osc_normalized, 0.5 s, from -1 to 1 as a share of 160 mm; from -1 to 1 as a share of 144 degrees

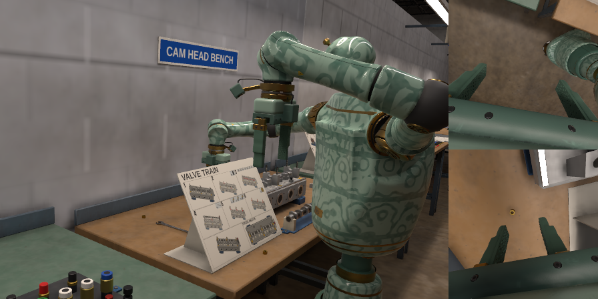R 427 -400 140, 0 -1 -100, -71 71 0, 49. L 425 364 388, 0 0 -100, -64 -77 0, 110. Base. Camera 660 1163 534, -16 -97 -16, -99 16 6

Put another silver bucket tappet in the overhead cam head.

[0.334, 0.708, -0.272, 0.003, 0.000, -0.001, 0.12, 0.000, 0.000, 0.000, 0.000, 0.000, 0.000, -1.00, 0.000, 0.000, 0.000]
